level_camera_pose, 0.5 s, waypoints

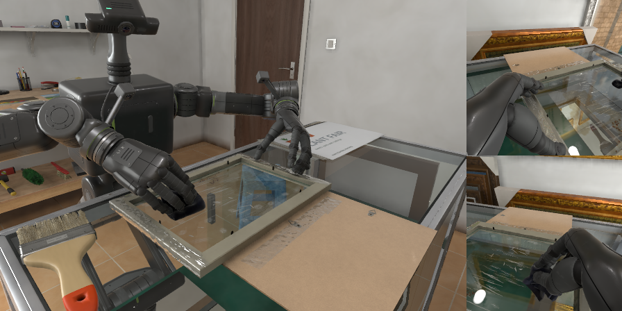R -78 255 470, 56 78 27, 66 -23 -71, 6, tips 16 34 125, 20 53 126, 6 56 127, -12 52 121, -27 49 109. L 96 259 640, -48 73 -49, -58 15 80, 96, tips 17 7 123, 21 -106 124, 4 -106 125, -12 -107 122, -28 -104 102. Camera 296, 0 36 93, 100 -1 0
R480564367556578527566477429006t500500500i500500500m500500500r500500500l500500500 L524565410452573451442515580096t500500500i500500500m500500500r500500500l500500500

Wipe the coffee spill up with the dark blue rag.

R481564367556578528566477429000t503535483i499479490m499488494r500498499 L524566410452573452442515580096t497499500r498503501
